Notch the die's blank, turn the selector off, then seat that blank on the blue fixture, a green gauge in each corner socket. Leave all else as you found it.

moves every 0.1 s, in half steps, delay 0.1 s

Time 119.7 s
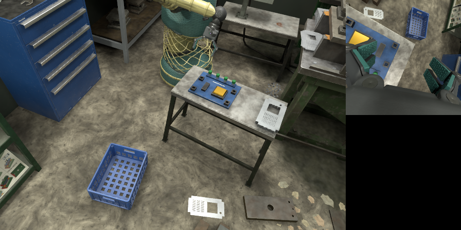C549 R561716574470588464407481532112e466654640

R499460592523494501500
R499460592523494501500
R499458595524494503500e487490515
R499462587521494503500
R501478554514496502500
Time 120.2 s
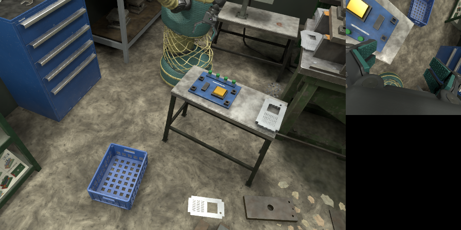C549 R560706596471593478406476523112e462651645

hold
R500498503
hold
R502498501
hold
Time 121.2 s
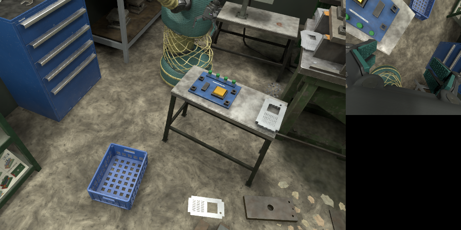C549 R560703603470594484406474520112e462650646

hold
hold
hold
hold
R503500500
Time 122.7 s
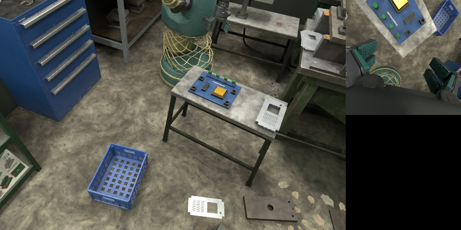C549 R589702607494597476402489484112e477634651

R614488528493458478500e552446535
R615486529491456476500e554448539
R614482531489456477500e555448543
R610480530486458477500e554450545
R604478530484460478500e553454546
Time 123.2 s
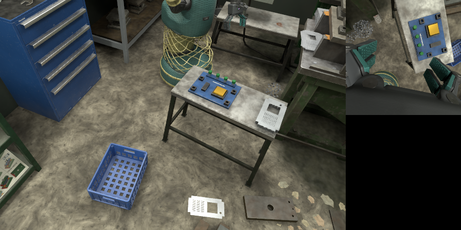C549 R616700614519594472413503451112e491622660

R598478530483462480500e551458548
R590478525482464481500e547462547
R578476523482468481500e544466544
R568478523482474484500e538470541
R558480519483478485500e534476538
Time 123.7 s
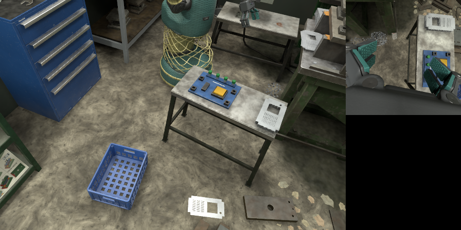C549 R642694621544584468436505424112e506610672

R549482517486480488500e528482532
R538484512488486489500e521486524
R525488508491490492500e514490518
R512494505
R506498502498498499500
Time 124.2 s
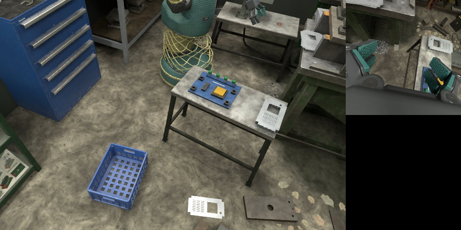C549 R654690625557575467449501414112e513606679

hold
hold
hold
hold
hold
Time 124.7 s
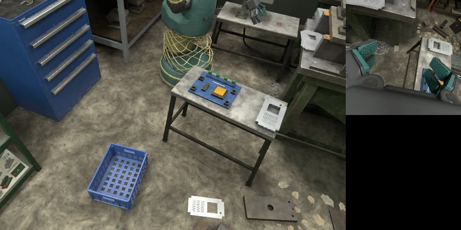C549 R654689625558575467450500414112e513605680

R499498502
R497498500
hold
hold
hold
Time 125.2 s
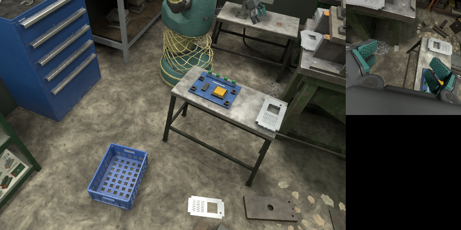C549 R654689625558575467450500414112e513605680

hold
hold
hold
hold
B500500498
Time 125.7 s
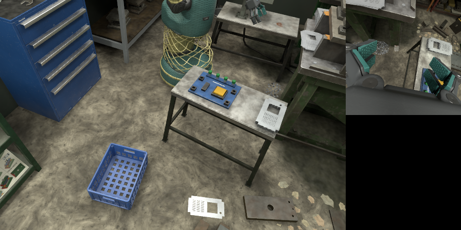C549 R654689625558575467450500414112e513605680

B500500492
B500500483
B500500475
R497500500 B500500466
B500500458
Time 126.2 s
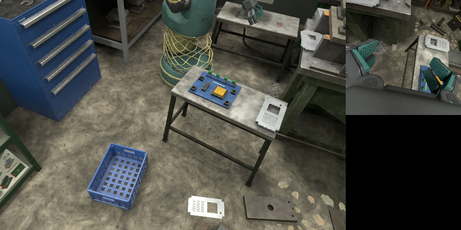C549 R647689621556575464446500416112e509605682

B500500451
B500500444
R498500499 B500500437
B500500432
B500500428
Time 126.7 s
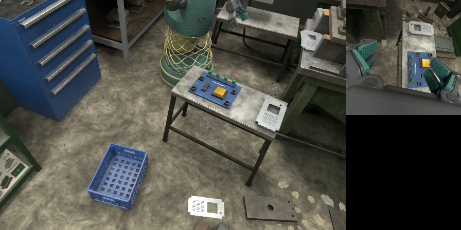C549 R614689607548575454430500428112e490606694

B500500423
B500500420
R499498502 B500500420
B500500419
B500500418
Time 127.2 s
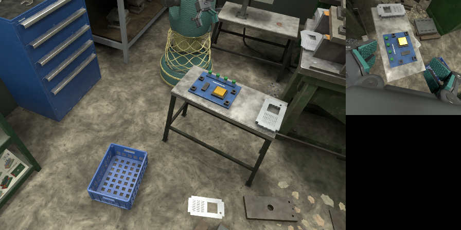C549 R561689598533575442413500451112e468606717

B500500420
B500500421
B500500424
B500500429
B500500432
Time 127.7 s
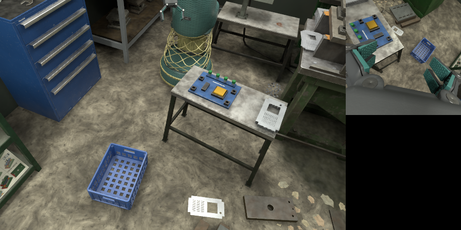C549 R502689608512575435402501482112e452606754

B500500439
R503500500 B500500445
B500500452
B500500459
R501500498 B500500468
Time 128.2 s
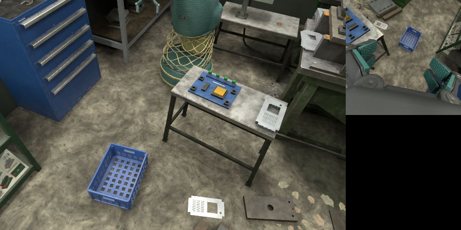C549 R470689622499575433400500502112e449606772

R503500497 B500500476
B500500485
R504500498 B500500493
B503500499
R501500498 B508500501
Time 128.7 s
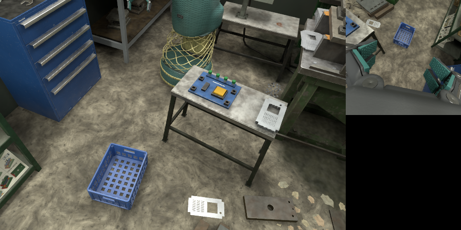C549 R458689630494575434401500510112e449606781

B514500501
B519500500
B525500500
B532500500
B537500500
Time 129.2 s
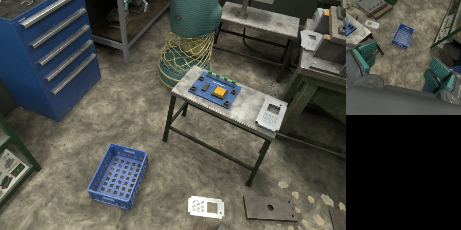C549 R453689623493575434401500510112e444605774

B542500501
B547500501
B551500500
B556500500
B559500500
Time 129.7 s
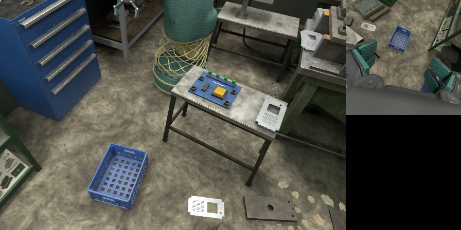C549 R437689601494575434400500510112e427605749

B563500500
B566500500
B569500501
B571500501
B572500500
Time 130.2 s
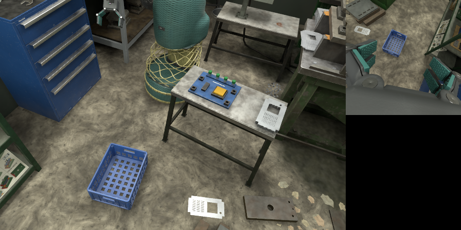C549 R419689575494575434400500510112e410605726

B573500500
B573500501
B574500501
B573500500
B572500500
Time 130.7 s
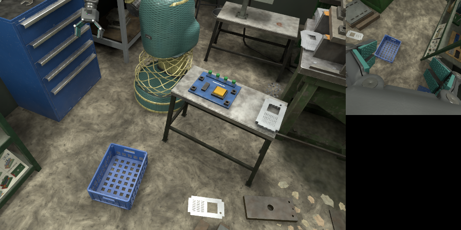C549 R396690542494575434400500510112e386605693

B570500500
B567500500
B565500501
B562500501
B559500500
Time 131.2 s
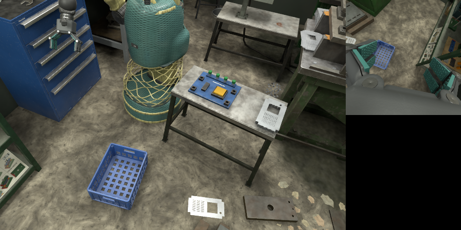C549 R374689512494575434400500510112e364606663

B555500500
B550500500
B546500500
B542500500
B536500501
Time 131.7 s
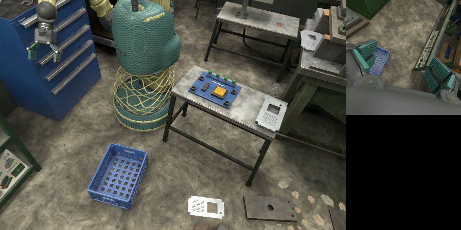C549 R357689488494575434400500510112e347606639

B530500501
B524500500
B518500500
B512500500
B506500500
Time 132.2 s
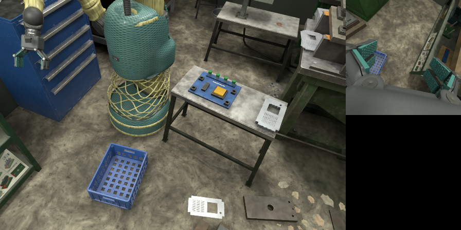C549 R348690475494575434400500509112e338606626

B502500502
B501500507
B501500515
B501500523
R503500500 B502500530
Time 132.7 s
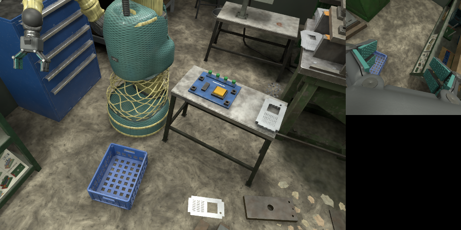C549 R350689472496575434400500507112e337606622

B503500537
R503500497 B503500543
B504501551
B505501557
B506501561
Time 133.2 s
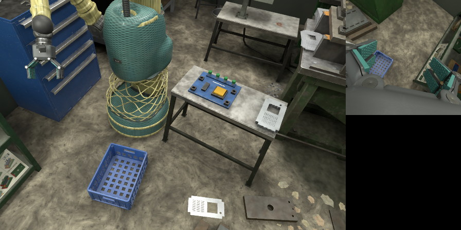C549 R374689457506575434400500492112e338605604

B506501565
R503500500 B506501570
B506501575
B507501577
B507501579
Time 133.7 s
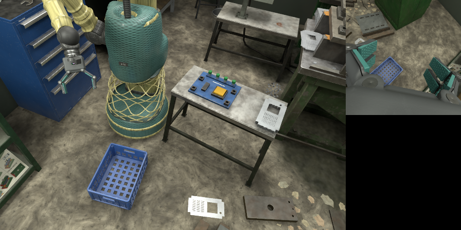C549 R418690441522575437406500467112e346605574

B507501582
B507501583
R502498501 B507501583
B507501582
B507501582
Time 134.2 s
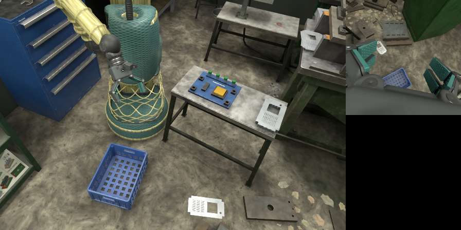C549 R474690437540575447420500440112e365605541

B507501580
B507501577
B506501574
B506501570
B506501567
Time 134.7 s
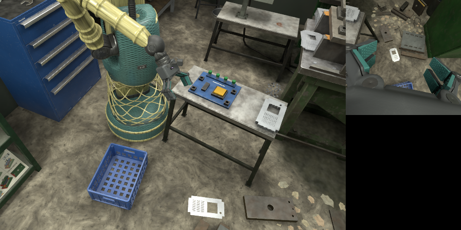C549 R531689452555575463444500417112e397605514

B505501561
B504501555
R497498500 B504501549
B504501543
B503501536
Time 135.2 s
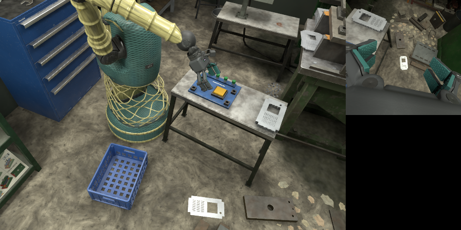C549 R562689469561575475462500408112e415605505

B502501530
B501501523
R498500499 B501501515
R497500497 B501501507
hold
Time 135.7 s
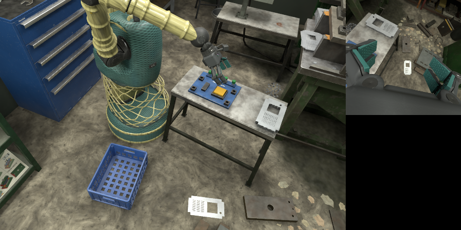C549 R577689480564575481471500404112e427605501

hold
hold
hold
B500500500
hold
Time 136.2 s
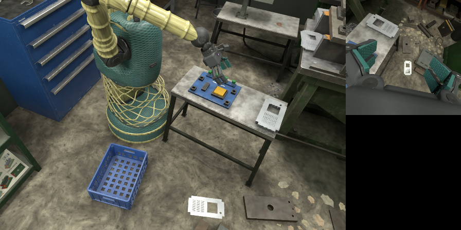C549 R577689480564575481472500404112e427606500

hold
hold
hold
hold
hold
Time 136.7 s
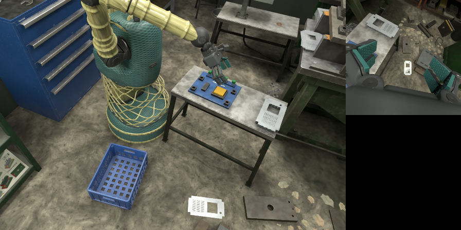C549 R577689480564575481472500404112e427606500

hold
hold
hold
hold
hold
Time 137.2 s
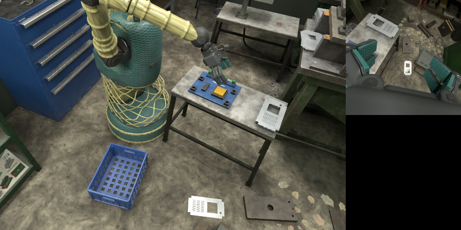C549 R577689480564575481472500404112e427606500

hold
hold
hold
hold
hold
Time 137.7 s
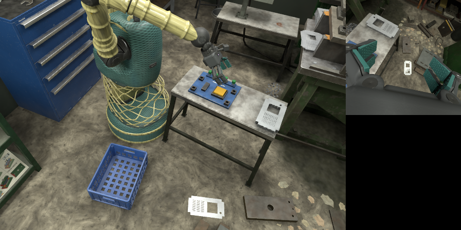C549 R577689480564575481472500404112e427606500

hold
hold
hold
hold
hold
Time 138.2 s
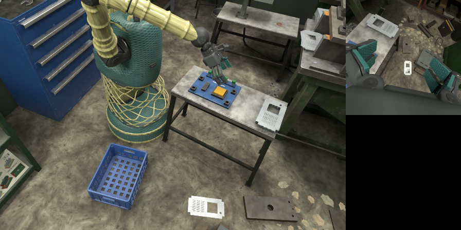C549 R577689480564575481472500404112e427606500

hold
hold
hold
R500502500
R500506500e500508500
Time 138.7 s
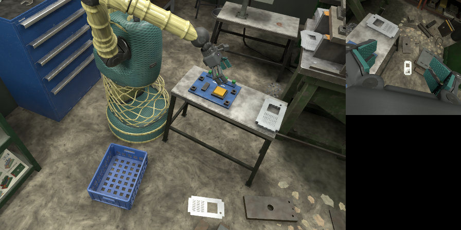C549 R577689480564575481472500404112e427606500

R500516500e500516500
R500524500e500526500
R502530501e500532500
R502538501e500538500
R500546500e502540501
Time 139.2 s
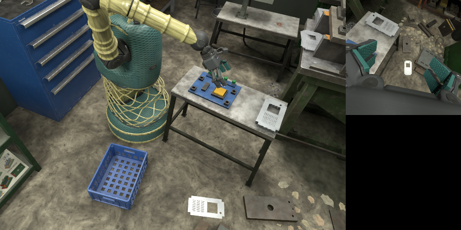C549 R577696480564575481472500404112e427613500

R500552500e503540503
R499548502e502540501
R499542502e500540500
R500538500e498540499
R500536500e498540499
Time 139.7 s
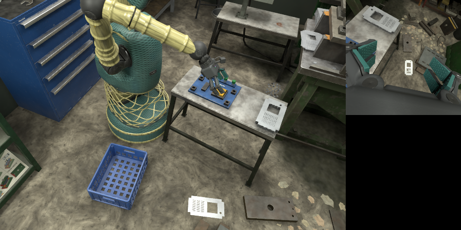C549 R577708481564575481472500404112e428622501

R500540500e500540500
R500538500e500540500
R502540501e500540500
R502540501e500542500
R500540500e500542500
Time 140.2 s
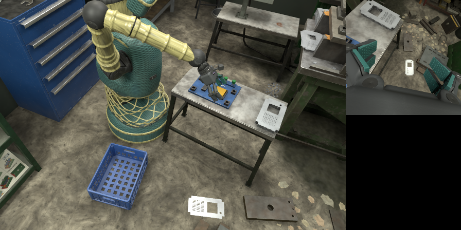C549 R577718480564575481472500404112e428633500

R500540500e498542499
R500542500e500540500
R499540502e500540500
R499538502e500540500
R500536500e500540500
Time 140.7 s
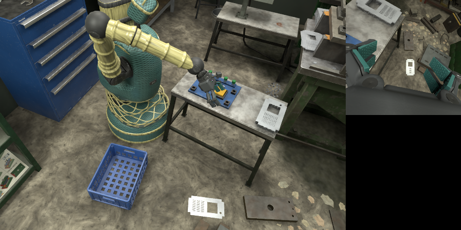C549 R577730480564575481472500404112e428644500

R502540501e500540500
R502540501e500542500
R500540500e500542500
R500540500e500542500
R500542500e500542500
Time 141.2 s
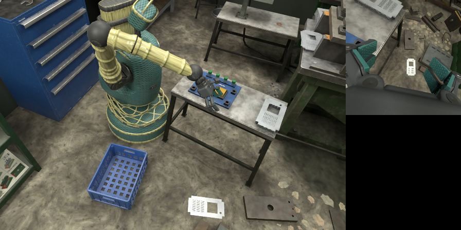C549 R577741481564575481472500404112e428655500

R500544500e500542500
R500540500e500540500
R500538500e500540500
R500540500e500540500
R500540500e500540500
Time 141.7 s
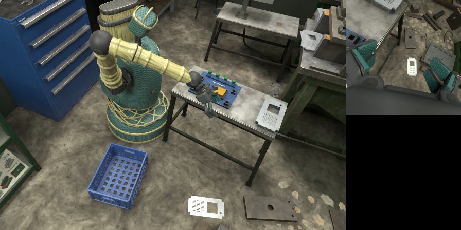C549 R577752480564575481472500404112e428666500

R502538501e500540500
R500536503e498540499
R499532502e496540499
R500524500e496536499
R500516500e498524499
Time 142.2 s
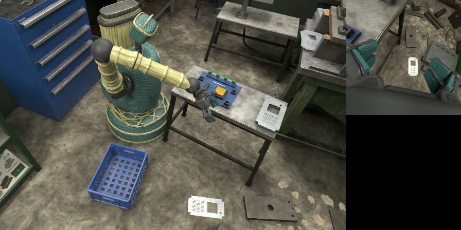C549 R577762481564575481472500404112e427677500

Re500510500
hold
hold
hold
hold
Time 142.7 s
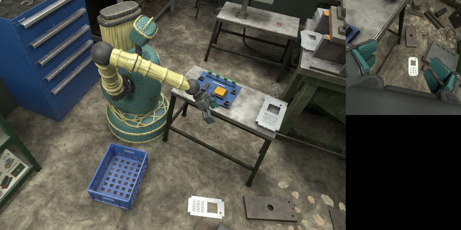C549 R577764480564575481472500404112e427681500

hold
hold
hold
hold
R501502498
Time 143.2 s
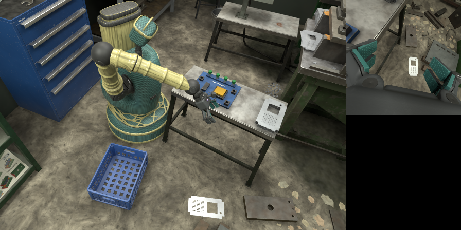C549 R577764480564575481472500404112e427681500

R503504497
R506508490
R512514484501500498500
R514522478
R517528472501500496500
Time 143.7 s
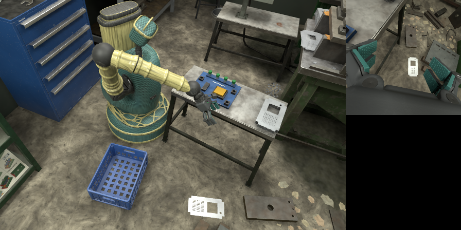C549 R578766478564574482472501404112e429682498

R520532465501498496500
R523538456501498496500
R525546450501500496500
R525554447501500496500e536524471
R526562443501500493500
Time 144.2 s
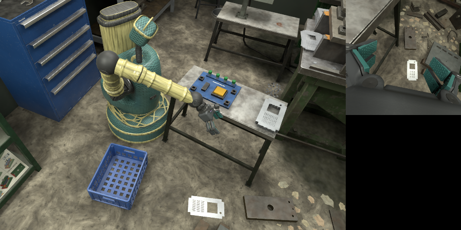C549 R584776468567573483472503404112e435687490

R527566439501500493500
R526574437500498494500
R521582433500498494500
R520590432500498494500
R517596432500498494500
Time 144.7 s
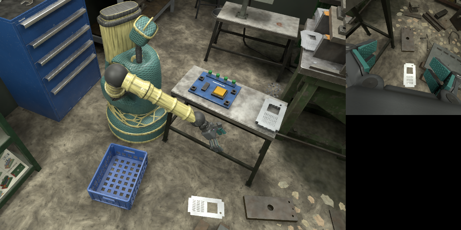C549 R591795451570569485474505404112e445698477

R513600434498498493500
R509606436
R504610437498498496500
R499614441497498495500
R494614444497498495500
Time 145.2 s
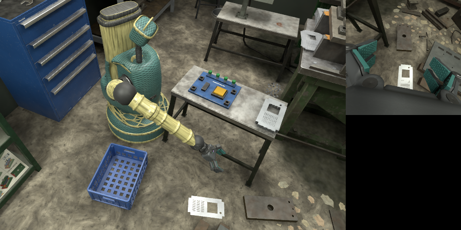C549 R594823433574566486477506403112e456715463

R493612451497496497500e540564466
R486616453497496497500e533570462
R480616459497496497500e536566471
R478612465497496497500e534564477
R477608469497496497500
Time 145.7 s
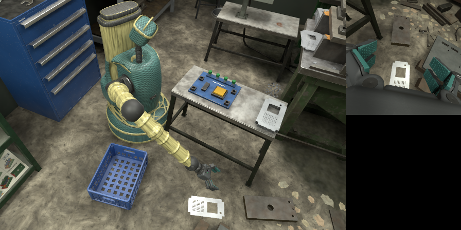C549 R590858419576563488481504402112e467737452

R474602475497496497500
R473594479497496497500e523556483
R472588483497494500500e522556484
R472582486497494500500e518552486
R475572489498496499500e513548488
